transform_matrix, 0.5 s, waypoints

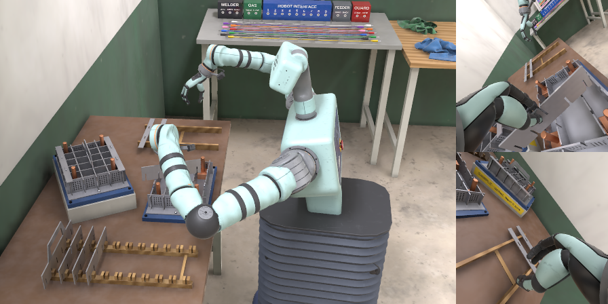R 520 -312 170, 0 0 -100, 92 40 0, 31, tips 13 17 104, 18 61 105, 3 61 105. L 490 147 165, 0 -9 -100, -46 89 -8, 0, tips 12 -33 105, 18 -45 106, 3 -45 106. Base. Camera 18 1536 1105, 17 -84 -52, -98 -20 0
right matrix: -0.395 0.919 -0.001 0.520 0.919 0.395 0.002 -0.312 0.002 0.000 -1.000 0.170; gripper: 0.031; thumb: 0.013 0.017 0.104; index: 0.018 0.061 0.105; middle: 0.003 0.061 0.105
left matrix: -0.890 -0.456 0.001 0.490 -0.455 0.886 -0.090 0.147 0.040 -0.081 -0.996 0.165; gripper: 0.000; thumb: 0.012 -0.033 0.105; index: 0.018 -0.045 0.106; middle: 0.003 -0.045 0.106
base: 0.000 0.000 0.000

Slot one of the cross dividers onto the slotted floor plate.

right matrix: -0.396 0.918 0.000 0.520 0.918 0.396 0.004 -0.313 0.004 0.002 -1.000 0.170
left matrix: -0.989 -0.143 -0.039 0.489 -0.139 0.987 -0.086 0.013 0.050 -0.079 -0.996 0.154; thumb: 0.012 -0.041 0.102; index: 0.017 -0.041 0.104; middle: 0.003 -0.043 0.105
